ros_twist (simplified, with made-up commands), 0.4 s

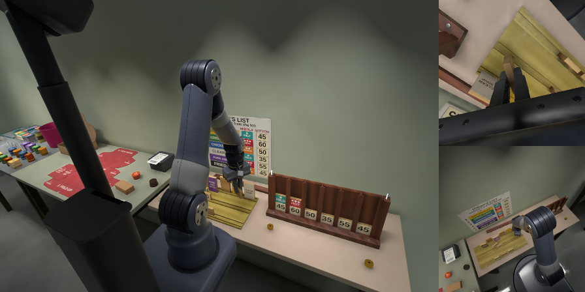R 411 13 125, 1 0 -100, -82 57 -1, 10. Base. Camera -293 -367 764, 75 48 -46, 49 -87 -11

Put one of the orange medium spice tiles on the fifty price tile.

twist: {linear: {x: -0.023, y: -0.137, z: 0.088}, angular: {x: 0.00, y: -0.01, z: -1.46}}
gripper: {position: 0.000}
cmd_vel: {linear: {x: 0.000, y: 0.000}, angular: {z: 0.000}}
